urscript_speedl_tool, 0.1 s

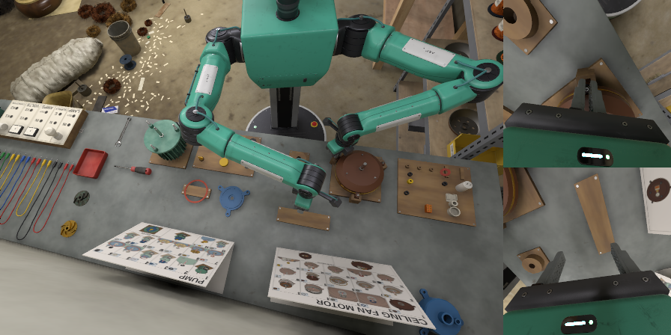R 89 877 230, 0 100 0, -38 0 -93, 80. L 245 957 439, 0 100 0, 88 0 48, 8. Base. Camera 1810, -11 92 38, 99 12 0

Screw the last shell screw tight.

speedl(in_tool([0.000, 0.000, 0.000, 0.00, 0.00, 0.00]), a=5) # right
rq_move(69) # right
speedl(in_tool([-0.002, 0.009, 0.000, -0.05, -0.05, 1.44]), a=5) # left
rq_move(228) # left
set_base([0.000, 0.000, 0.00])
